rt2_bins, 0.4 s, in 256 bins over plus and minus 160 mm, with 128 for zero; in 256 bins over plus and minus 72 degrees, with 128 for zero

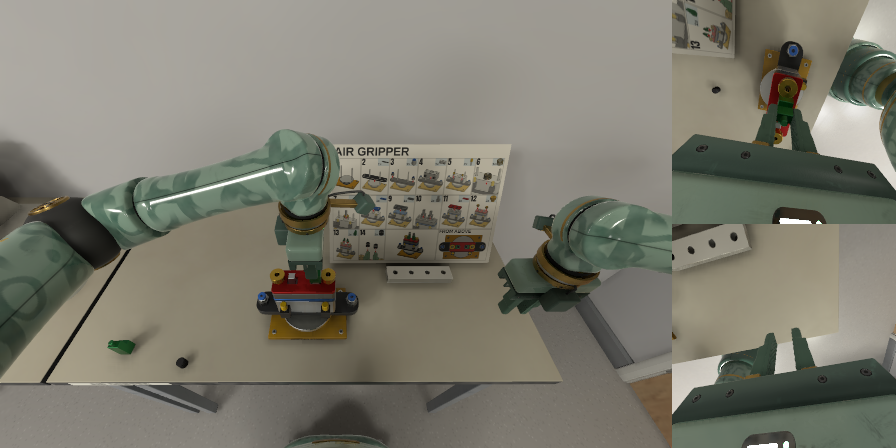R 339 -321 142, 0 0 -100, 1 -100 0, 23. L 387 42 200, 0 0 -100, -100 0 0, 20. Base. Head 0 48. Camera 132 0 593, 67 0 -74, 0 -100 0

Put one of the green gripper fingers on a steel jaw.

0 128 128 128 128 128 128 203 128 128 121 128 128 128 255 128 128 128 128 128
